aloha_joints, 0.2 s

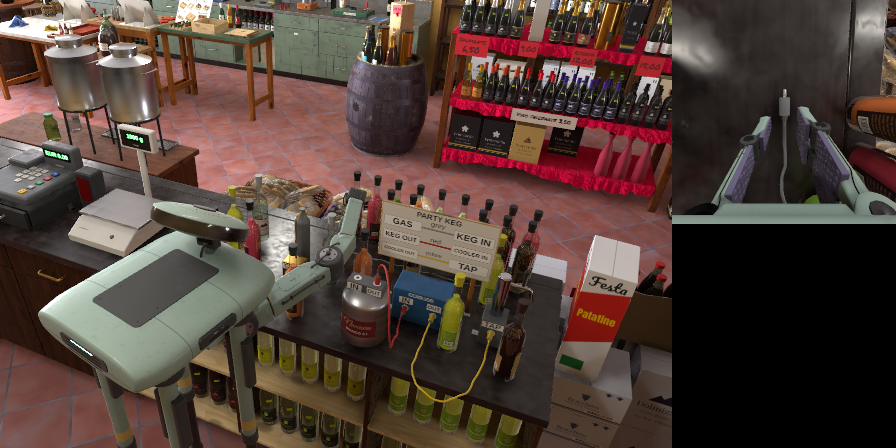R joints 25 100 -85 48 -73 88 -77, 925 62 70, 10 28 -96, 97 19 15, 33. Torso joints 616. Base. Camera -624 -906 1306, 71 46 -54, 56 -83 3
[0.432, 1.745, -1.492, 0.833, -1.279, 1.538, -1.352, 0.27, 0.616, 0.000, 0.000, 0.000]

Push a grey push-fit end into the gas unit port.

[0.427, 1.728, -1.502, 0.841, -1.289, 1.520, -1.347, 0.23, 0.616, 0.000, 0.000, 0.000]
